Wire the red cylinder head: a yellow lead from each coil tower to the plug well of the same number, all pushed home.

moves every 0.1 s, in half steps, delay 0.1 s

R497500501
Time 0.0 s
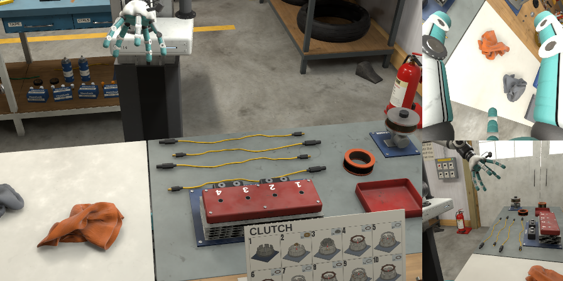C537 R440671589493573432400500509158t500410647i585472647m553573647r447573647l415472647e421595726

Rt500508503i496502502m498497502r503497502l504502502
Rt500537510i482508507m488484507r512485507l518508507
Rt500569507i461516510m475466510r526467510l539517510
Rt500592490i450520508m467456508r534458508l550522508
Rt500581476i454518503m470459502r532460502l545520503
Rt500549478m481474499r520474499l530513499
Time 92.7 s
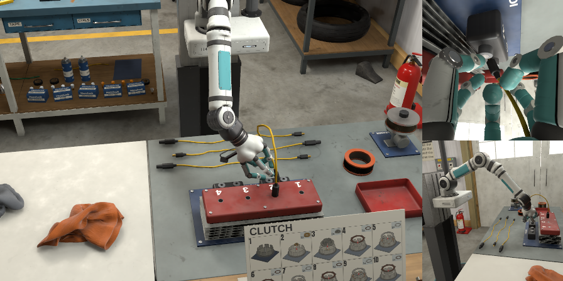C537 R546763555564577492568448551031t500469646i526492608m511515647r512483593l482494648e503645634

Rm493491497l511503496
hold
hold
hold
hold
Rm506509501l490497501
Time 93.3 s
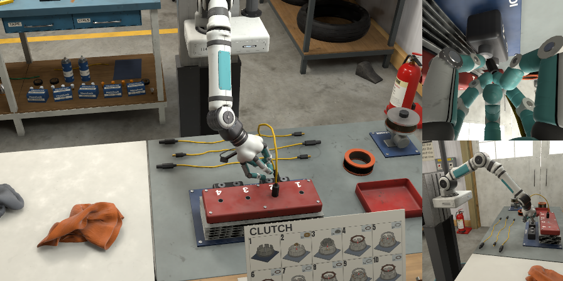C537 R546763555564577492568448551023t500469646i526492608m504505646r512483593l494497645e503645634

hold
Rm506509501l490497501
Rm507510501l488497501
hold
hold
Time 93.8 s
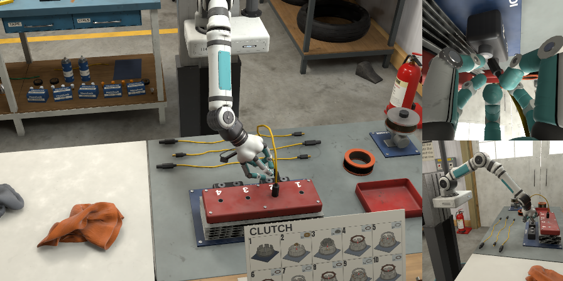C537 R546763555564577492568448551031t500469646i526492608m512516646r512483593l482494646e503645634

Rl497499501
hold
hold
R506500506498490499500
R513500509497480498500
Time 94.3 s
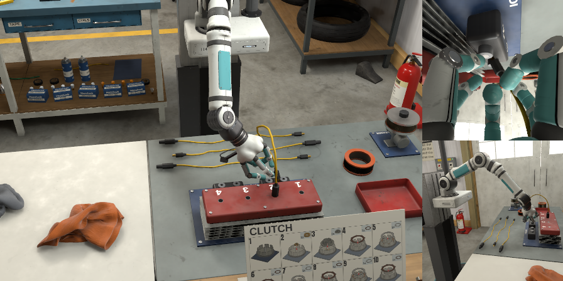C537 R546763555564577493568448552034t500469646i526492608m514519647r512483593l477493647e503645634

R516500506495474497500
R513500502493470496500
R511502498493470496500
R509502494493470496500
R509506489493474496500m498499499
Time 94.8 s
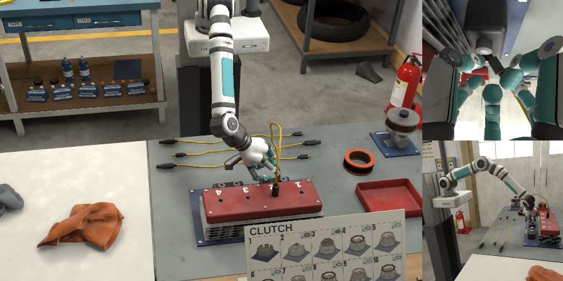C537 R551764556566574506550449570036t500469646i526492608m515521647r512483593l477493647e504651631

R508510488495480497500m498497499
R502512489496488499500m497493497
R500510493m497491497
R497504498500500500500m497491497
Rm498489497
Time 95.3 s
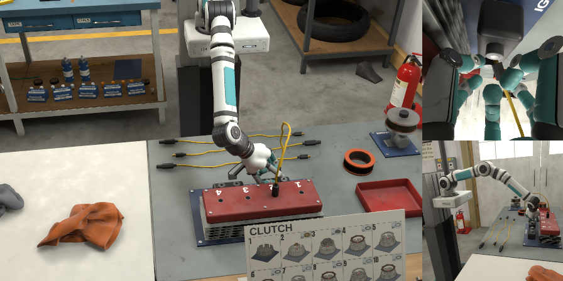C537 R552766553566574513539451578035t500469646i526492608m513521646r512483593l477493647e505660628

R498502499m500489497
R500502500m502492498
Rm503500501
Rm503509503
R496496502m501516504
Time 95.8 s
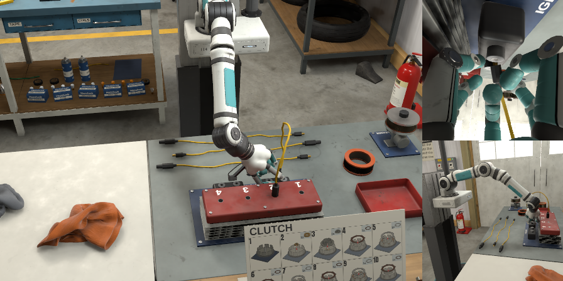C537 R552767553566574513539451578031t500469646i526492608m515512645r512483593l477493647e505661628

Rm499510502
Rm499503500
Rm499497499
hold
hold
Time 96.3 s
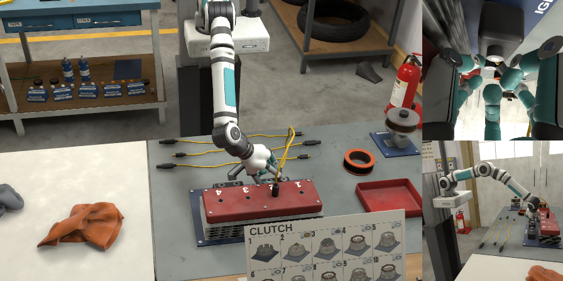C537 R552767553566574513539451578036t500469646i526492608m515522647r512483593l477493647e505661628

hold
hold
hold
hold
hold
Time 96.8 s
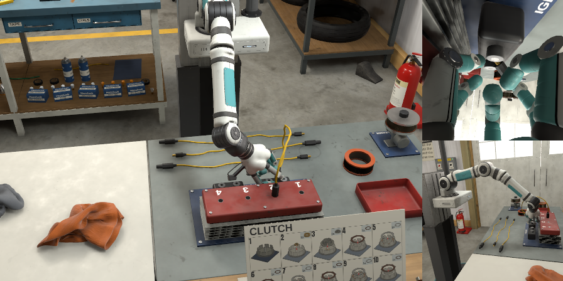C537 R552767553566574513539451578035t500469646i526492608m515520647r512483593l477493647e505661628

R487486498
R473474497500502500500
R458462494500508500500
R450456496503514499500
R448456499504522501500
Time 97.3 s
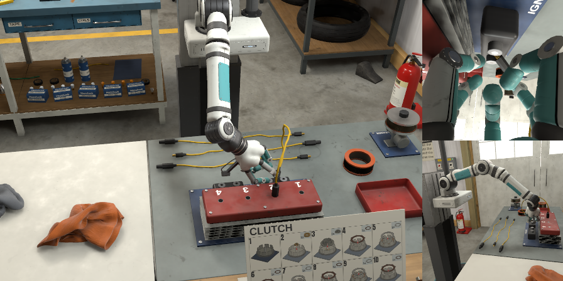C537 R545761552567574510543451576035t500469646i526492608m515520647r512483593l477493647e502657629

R453458502504528501500
R455462506507532500500
R456464512507532500500
R455464518506530502500
R454466522504526501500
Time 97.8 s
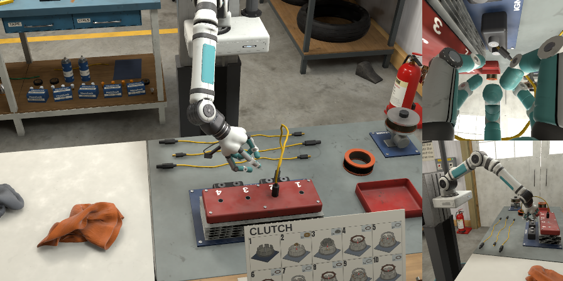C537 R533751552567574496562447558035t500469646i526492608m515520647r512483593l477493647e495643634

R460472524504520501500
R471480522503512499500
R484488513502506501500
hold
hold
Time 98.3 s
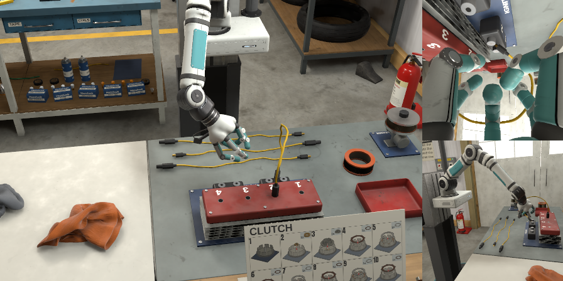C537 R525746557566574488569446548035t500469646i526492608m515520647r512483593l477493647e491632641

hold
hold
hold
R501492503509514497500
R502488504523530494500
R506490506536548493500
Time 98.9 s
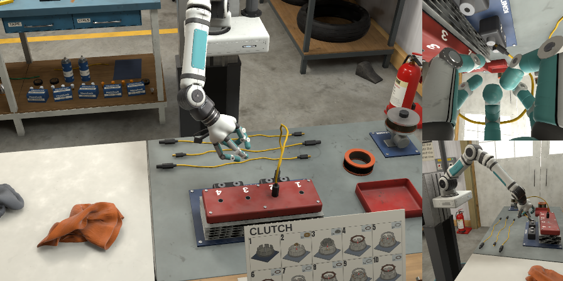C537 R525745557566574488571444543035t500469646i526492608m515520647r512483593l477493647e491632641

R507494507545562489500
R508496510550570485500
R509498511553572485500
R511500509554572483500
R512502511553572482500
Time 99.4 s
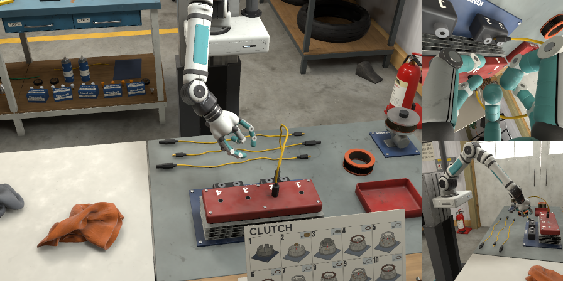C537 R527744558565573482569432473035t500469646i526492608m515520647r512483593l477493647e493628644

R512502511551572481500
R512502511552572479500
R512504511553570478500
R512506511552570477500
R512506511550572475500
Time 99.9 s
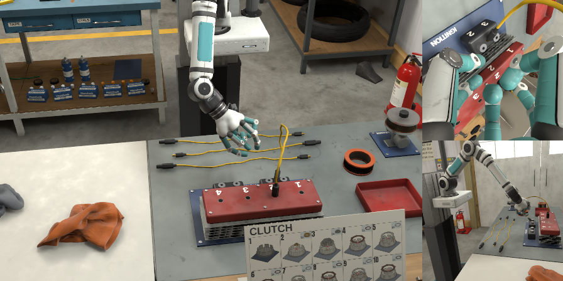C537 R531745560564572474516455412035t500469646i526492608m515520647r512483593l477493647e495625646

R512504511551572474500
R514506512552570472500
R514508512550570471500
R512508511549570470500
R512508511549570470500
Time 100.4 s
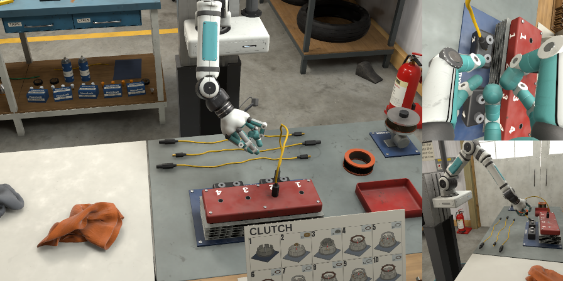C537 R535747563561571466448505415035t500469646i526492608m515520647r512483593l477493647e497623648

R512506511547570469500
R513508509548570467500
R513510509547570466500
R513510509546570463500
R513510509546570463500
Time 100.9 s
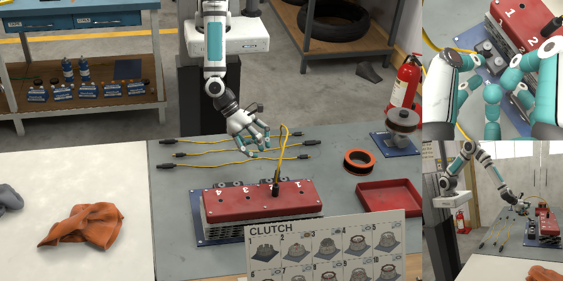C537 R538750565558570459419553477035t500469646i526492608m515520647r512483593l477493647e501622649

R513510509544568462500
R513510509543568461500
R513512509544570459500
R513514506542570458500
R514514504542568458500
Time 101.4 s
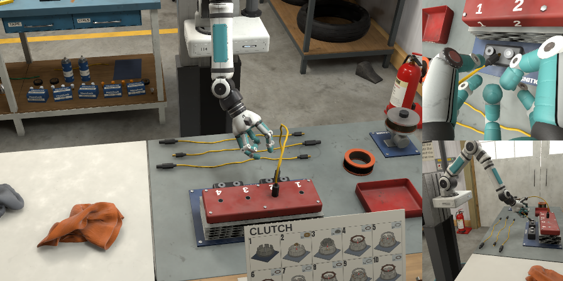C537 R542754566553569451453572551035t500469646i526492608m515520647r512483593l477493647e504623649

R515514503540568457500
R513516502539568456500
R512518501536564457500
R510520499534558460500
R509518497525546469500
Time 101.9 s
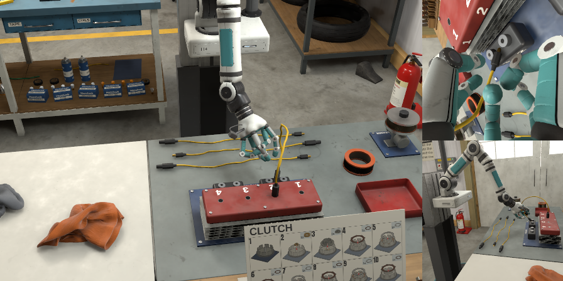C537 R546759566548568445526549583035t500469646i526492608m515520647r512483593l477493647e509625647

R507512497517534478500
R503506499509518487500
hold
hold
hold
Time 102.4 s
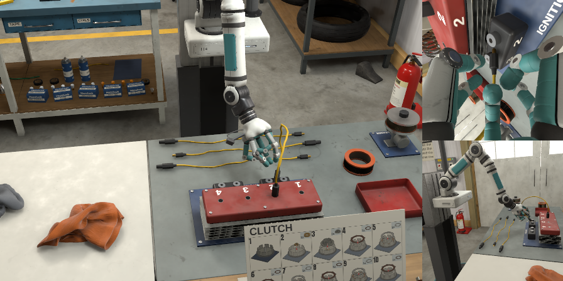C537 R548762566545568442555530578035t500469646i526492608m515520647r512483593l477493647e511628645

R504510491
R511524483
R515530481
R515526481
R513518484
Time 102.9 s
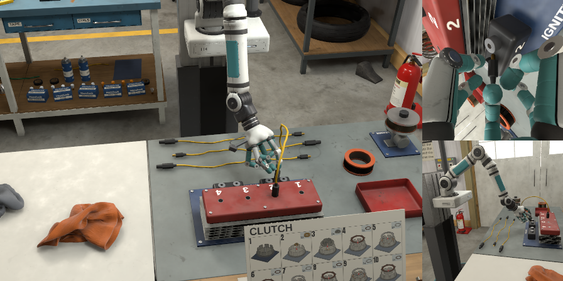C537 R551767562545568443554530578035t500469646i526492608m515520647r512483593l477493647e513632642

R509512489
R503504495
hold
hold
R499498502m494491500l510503500
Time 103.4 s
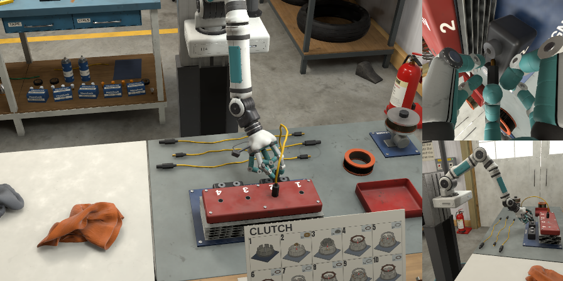C537 R553770560545568442554530578035t500469646i526492608m515520647r512483593l477493647e515636640

hold
Rm494491500l510503500
Rm494491499l510503499
Rm494491499
Rm494491499l510504498
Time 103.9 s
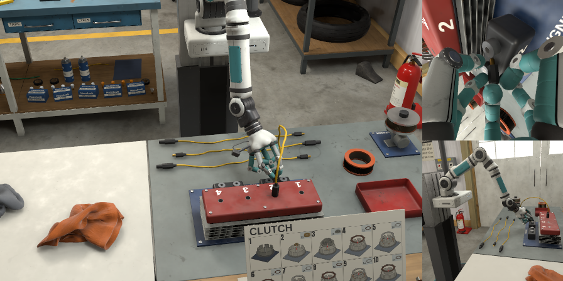C537 R553770560545568443554530579031t500469646i526492608m511515649r512483593l487495648e515636640

Rm493491498l511504497
Rm491489496l512505496
Rl515507493
Rl516508490
Rl511507492
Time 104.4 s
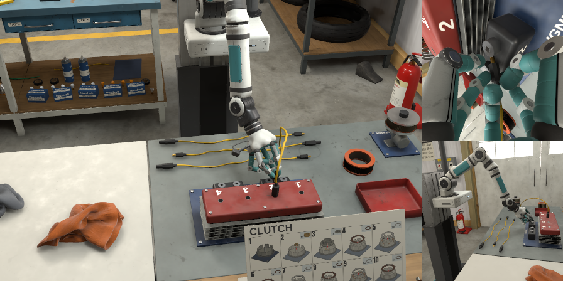C537 R553770560545568443554530579031t500469646i526492608m512515653r512483593l492497649e515636640

Rl505506495
Rl499505497
Rl496505498
Rl495505498
Rl500505497
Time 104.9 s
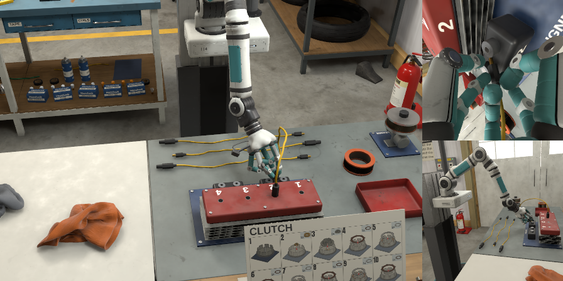C537 R553770560545569443554529579030t500469646i526492608m510515653r512483593l489498647e515636640

Rl505504496
Rm492489494l511502496
Rl513499497
R500492500l512496498
R498484506l512497498
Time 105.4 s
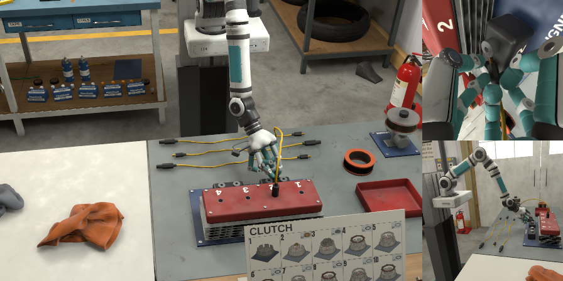C537 R553770560545569443554529579030t500469646i526492608m511514653r512483593l490497647e515636640

R497478512l513500496
R494476516l511505494
R496480509m491490495l508511493
R497490505l498514497
Rl491515499
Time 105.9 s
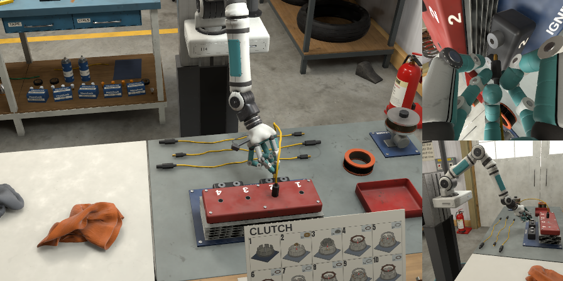C537 R552765562545568442554530578030t500469646i526492608m512513653r512483593l496494647e514632643

Rm491489495l487514500
hold
Rl510494497
Rm495496498l517488496
Rm496498499l517489496
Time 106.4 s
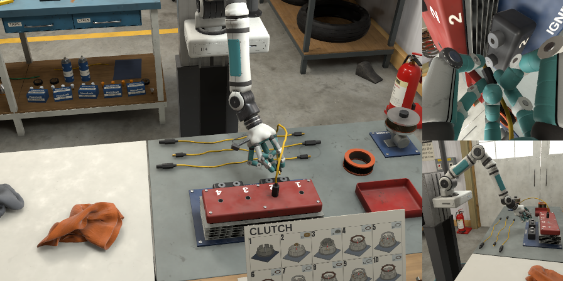C537 R552765562545568442554530578025t500469646i526492608m508505650r512483593l481502650e514631643

Rm492497497l511500495
Rm489493495l504508497
Rm490490495l501510498
Rm492489494
hold
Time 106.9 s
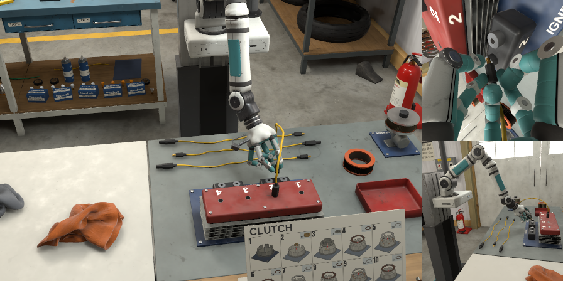C537 R552765563545568442554530578026t500469646i526492608m510506652r512483593l484499650e514631643

hold
hold
hold
hold
R501484506494492501500
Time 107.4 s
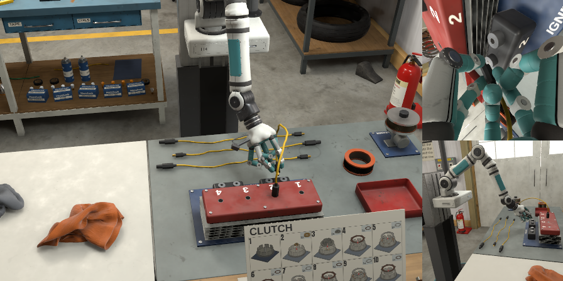C537 R552765562545568442554530578024t500469646i526492608m509499649r512483593l482502650e514631643

R505472511488484504500
R513468509480472508500
R522470503473462511500
R528474494471458512500
R530480494469456511500
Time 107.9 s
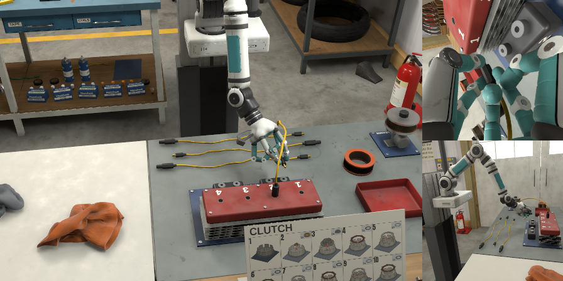C537 R557759563555562444532547582024t500469646i526492608m509499649r512483593l482502650e513629644

R529486495469454511500
R529490495469454511500
R530494498468456512500
R529498500468456512500
R528502504469456511500
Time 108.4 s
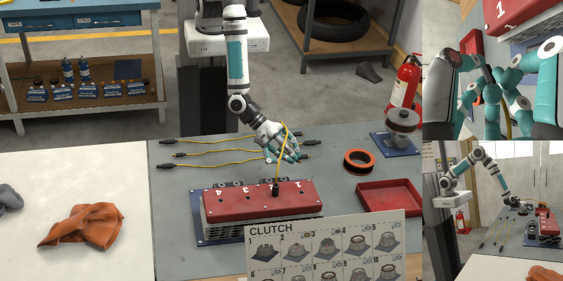C537 R566756562570554453492571570024t500469646i526492608m509499649r512483593l482502650e513633641

R526504505469456511500
R526506508469456511500
R524508511468456512500
R523512515470456513500
R522514517468456512500
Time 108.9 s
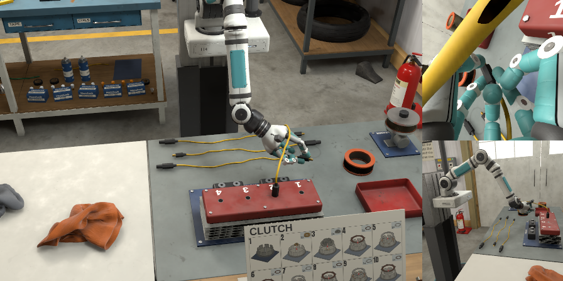C537 R574758564581551471459584535024t500469646i526492608m509499649r512483593l482502650e513640637

R520518520468456512500
R518518524468456512500
R519522529468456512500
R520526535465458513500
R523528542462458513500
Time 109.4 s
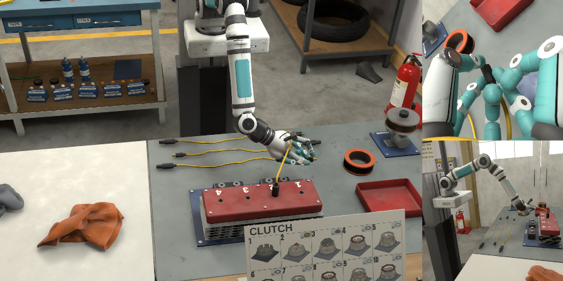C537 R579764568584554493445583492024t500469646i526492608m509499649r512483593l482502650e515647634

R523532549458458516500
R526538555456460516500
R530542560450462517500
R534546561447464518500
R538550559446470517500
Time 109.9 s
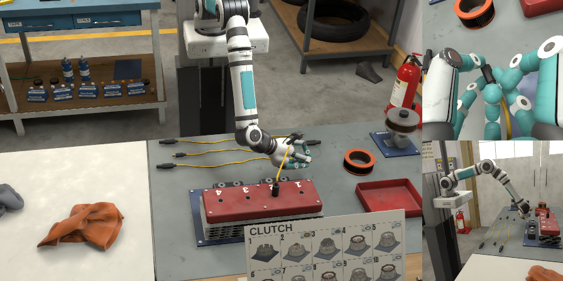C537 R578774574578560516454573450024t500469646i526492608m509499649r512483593l482502650e516656630

R543542565453480512500
R545532573463486509500
R503494507500500500500 B500500500
hold
hold
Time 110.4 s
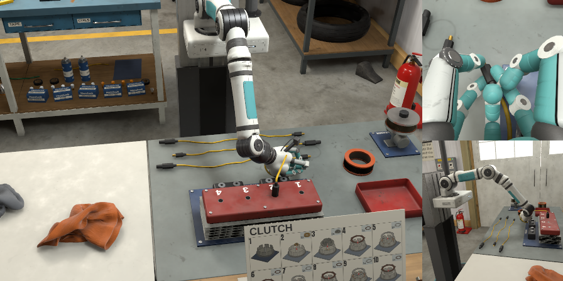C537 R574779573571564529463569438025t500469646i526492608m509495647r512483593l482502650e516667628

hold
hold
R516504513
R514504512
R512506511
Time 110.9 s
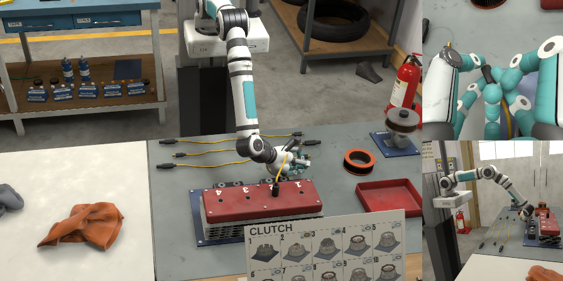C537 R576779573574563526463569438025t500469646i526492608m509497648r512483593l482503650e516667628

R511506509
R509504508
R509504508
R509504508
R507504507
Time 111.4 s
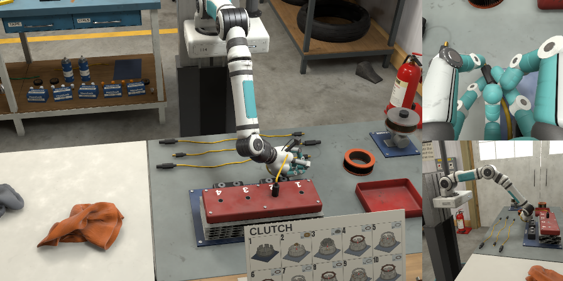C537 R576779572574563524462568437025t500469646i526492608m509497648r512483593l482503650e516666628

R507504507
R506504506
R507494507491510503500
R506482509492516502500
R506472509496526499500
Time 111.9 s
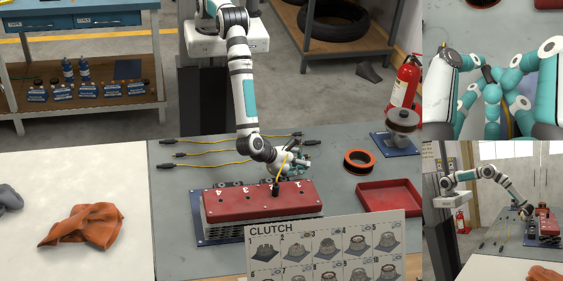C537 R576778571574564521460567438025t500469646i526492608m509497648r512483593l482503650e516665628

R504468508502536497500
R503468507505544496500
R501468506508548496500
R501470506511550495500
R499472504513550494500
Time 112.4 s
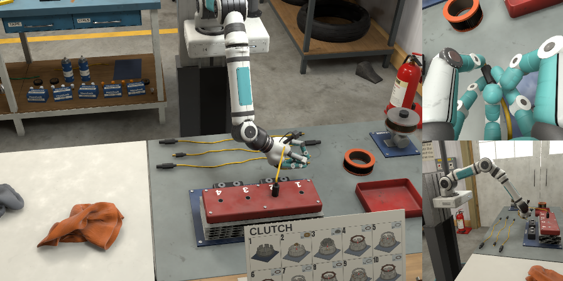C537 R576770570581559503447575461025t500469646i526492608m509497648r512483593l482503650e514654631

R499470502514548493500
R496470499516548491500
R493470500518548491500
R491472499519546489500
R489474498519546489500
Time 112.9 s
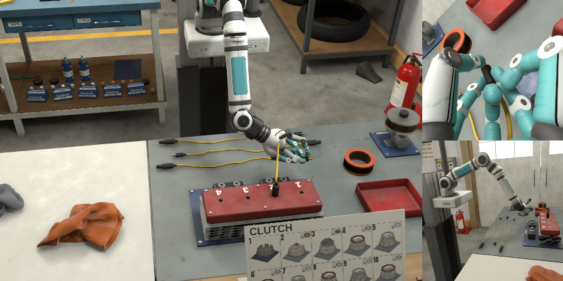C537 R575762568583554484446584501025t500469646i526492608m509497648r512483593l482503650e513645634

R489476498522546488500
R488476497522546488500
R486478496522544488500
R483480496525542488500
R482482498526542486500
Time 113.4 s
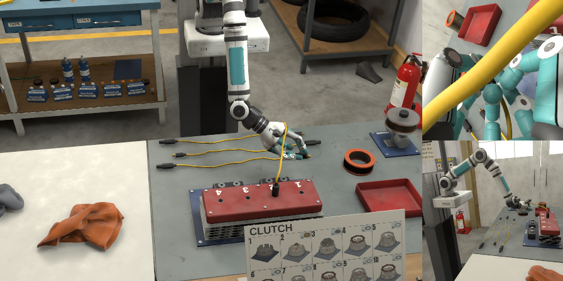C537 R572757567579551466461585535025t500469646i526492608m509497648r512483593l482503650e513637639

R482480498526542486500
R482480498525540488500
R479480498525538488500
R478482500525538488500
R476482501525540488500
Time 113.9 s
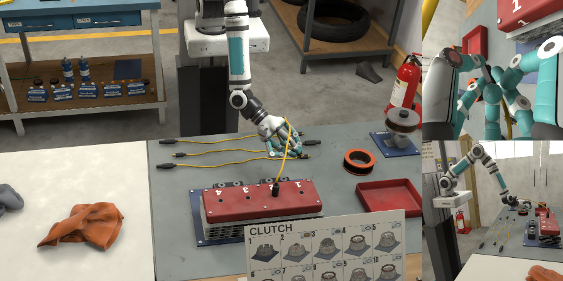C537 R567752565569552450493574567025t500469646i526492608m509497648r512483593l482503650e513630643

R474482502525540488500
R471482505526538486500
R465482506526538486500
R457480510525538488500
R447478518525538488500
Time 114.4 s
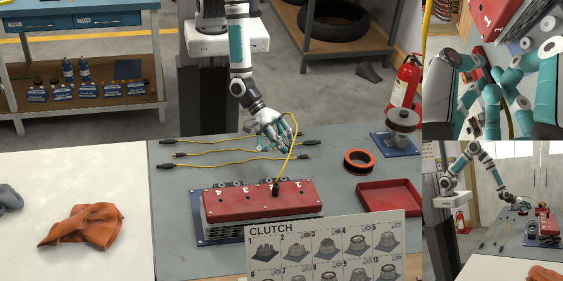C537 R560749565556558441526556579025t500469646i526492608m509497648r512483593l482503650e513623650

R444478523522534488500
R450482525516524491500
R465488520511514495500
R482494509
hold
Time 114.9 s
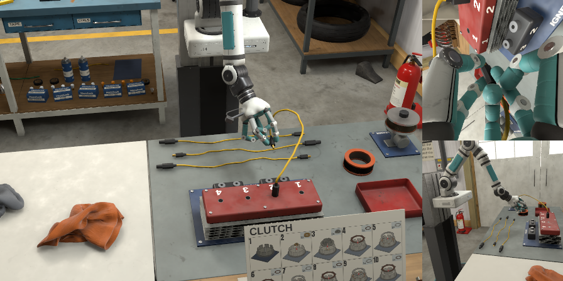C537 R547744571546564438551538577024t500469646i526492608m508496647r512483593l482503650e509615657

hold
hold
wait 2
R497498501
R488506492505506503500
R475516483510512507500
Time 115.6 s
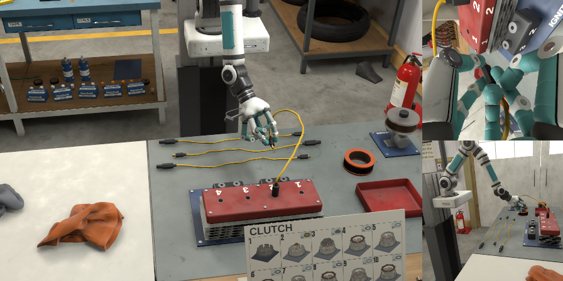C537 R546745570545565438551538577024t500469646i526492608m508496647r512483593l482503650e509615657

R465524477516516508500
R457526471519522510500
R453526473521524512500
R453524476518524512500
R447518475516526513500
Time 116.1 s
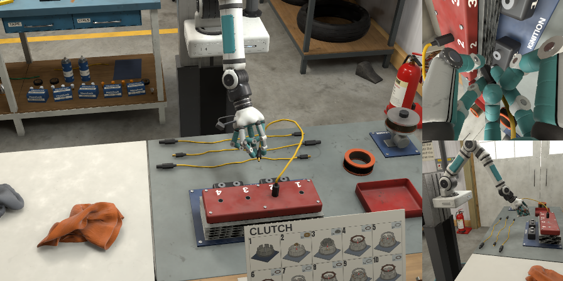C537 R537752564530577443561531573024t500469646i526492608m508496647r512483593l482503650e509618654

R441514473514528514500
R438510471513530516500
R438508474512532515500
R441504477512530515500
R443500481510530514500
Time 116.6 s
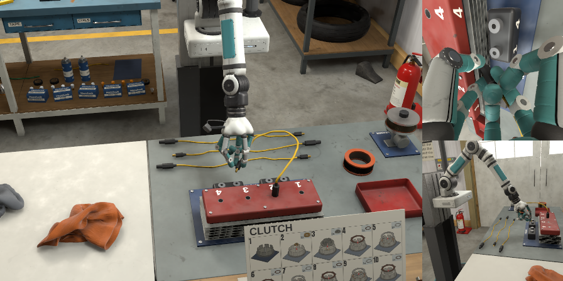C537 R519757556502587451576531557024t500469646i526492608m508496647r512483593l482503650e509622650

R446502488511530512500
R450502493514530512500
R455500499515528510500
R459500504515528510500
R460498507515528510500
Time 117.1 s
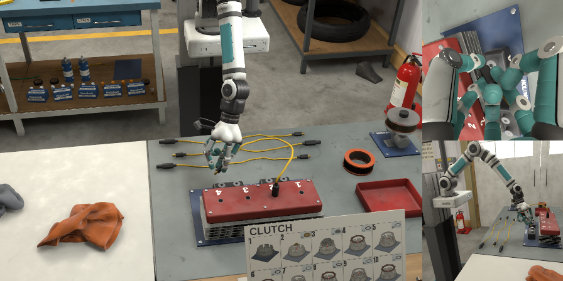C537 R505758554480591465586534539024t500469646i526492608m508496647r512483593l482503650e508626646

R462496511515530510500
R463492512516530508500
R465490513514528507500
R466488516513528509500
R467486517514530512500
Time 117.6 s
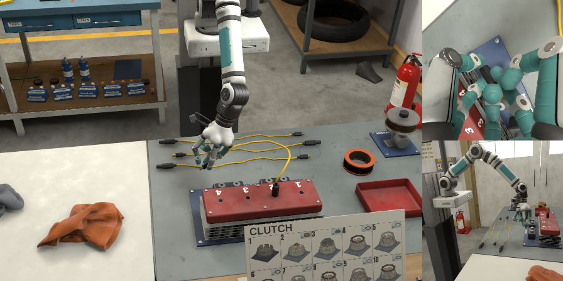C537 R495756557466593485591537519024t500469646i526492608m508496647r512483593l482504650e507630643

R469482518514532512500
R471480519514530512500
R475478519514528512500
R477478521514528512500
R480474520513530513500
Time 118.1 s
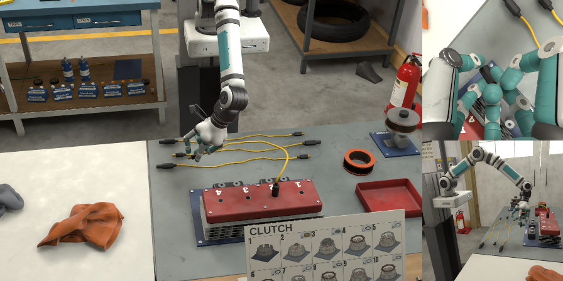C537 R487751563455589509589546499024t500469646i526492608m508496647r512483593l482504650e507635639

R481474521513528513500
R486480517509520508500
R491486513507514504500
R494492508
hold
